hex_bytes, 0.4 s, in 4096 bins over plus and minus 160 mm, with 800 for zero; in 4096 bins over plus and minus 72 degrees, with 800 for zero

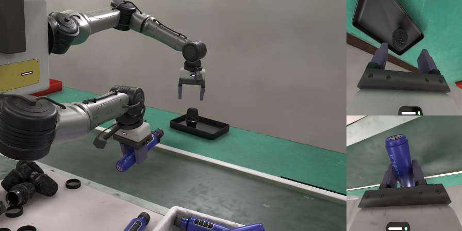R -74 482 1053, 15 97 20, -81 0 59, 36. L 97 443 1541, 0 100 0, -100 0 2, 72. Camera 581, 2 32 95, 100 -7 0

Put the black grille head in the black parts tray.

73DA68AF580597C800FF796C9F95C08008008003D1
